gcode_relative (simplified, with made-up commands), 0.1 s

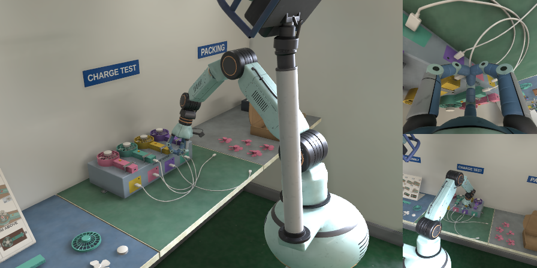R 564 -56 110, 15 24 -96, -31 93 18, 0, tips 0 -7 133, 7 4 133, -5 5 132. Base. Camera -369 1011 796, 55 -74 -38, -80 -59 -1

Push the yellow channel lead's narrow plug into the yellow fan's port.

G91 G1 X1.1 Y-0.8 Z0.9 A0.0 B0.0 C0.0 S20.2
M100 (thumb) 0.0 2.2 -2.1
M100 (index) -2.2 -1.0 -3.1
M100 (middle) 2.1 -0.9 -3.0
